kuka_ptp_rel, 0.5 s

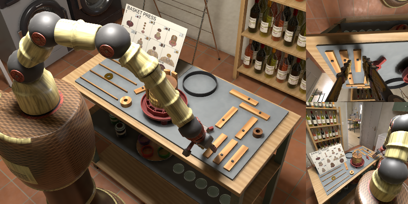R joints 78 39 44 67 57 31 -116, 290 -630 69, 46 -10 -88, 21 98 0, 39. Torso joints 409. Base. Camera -622 -974 1315, 59 39 -71, 49 -87 -7

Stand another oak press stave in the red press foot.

PTP_REL {A1 -0.07, A2 -0.14, A3 0.11, A4 0.06, A5 0.04, A6 -0.02, A7 0.03}
